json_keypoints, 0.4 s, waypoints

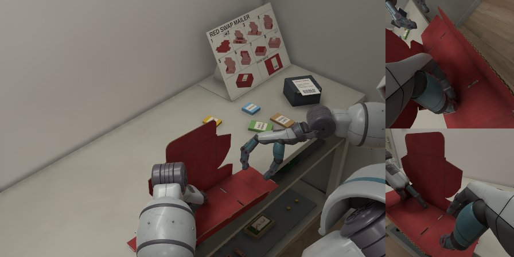R 608 -167 85, 1 54 -84, 95 27 18, 54, tips 21 20 154, 30 93 155, 6 95 154. L 669 125 25, 27 21 -94, 1 97 22, 61, tips 20 -34 156, 29 -49 143, 6 -181 134. Base. Camera -90 835 1154, 56 -57 -60, -71 -70 0
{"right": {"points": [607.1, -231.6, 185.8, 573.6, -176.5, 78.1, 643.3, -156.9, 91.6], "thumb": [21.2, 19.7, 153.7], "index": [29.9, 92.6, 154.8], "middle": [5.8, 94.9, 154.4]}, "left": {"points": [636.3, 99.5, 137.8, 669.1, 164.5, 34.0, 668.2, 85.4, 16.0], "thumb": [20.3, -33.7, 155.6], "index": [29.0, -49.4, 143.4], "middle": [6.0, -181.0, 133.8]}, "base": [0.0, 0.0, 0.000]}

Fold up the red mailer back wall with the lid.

{"right": {"points": [638.1, -271.9, 157.9, 615.1, -190.8, 65.6, 684.6, -194.0, 71.9], "thumb": [21.4, 23.1, 153.5], "index": [29.9, 93.0, 154.7], "middle": [5.8, 93.0, 154.4]}, "left": {"points": [640.1, 99.7, 132.8, 671.7, 158.8, 27.8, 670.9, 94.0, 12.2], "thumb": [19.1, -45.7, 153.5], "index": [29.1, -42.3, 139.1], "middle": [6.0, -181.2, 133.6]}, "base": [-0.1, -0.1, 0.000]}
